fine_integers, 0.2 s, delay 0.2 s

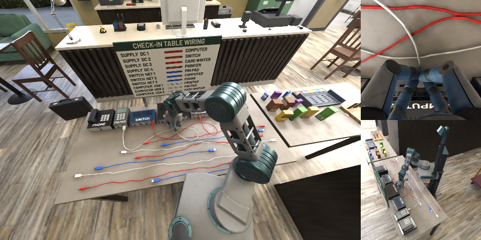R 452 356 37, 19 8 -98, 34 93 14, 11, tips 0 -11 152, 6 0 149, 0 19 161, -20 0 160. Base. Head 16 54. Camera 10 184 721, 57 16 -81, 28 -96 0
45227,35604,3671,5366,29179,1712,1100,0,-1089,15212,579,0,14940,0,1911,16066,-1991,0,16044,0,0,0,2786,9413

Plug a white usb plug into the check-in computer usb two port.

44947,35441,3725,5321,28883,2048,3876,0,-3037,15807,2905,0,15735,0,2899,15667,-2871,0,15668,1,1,0,2781,9413
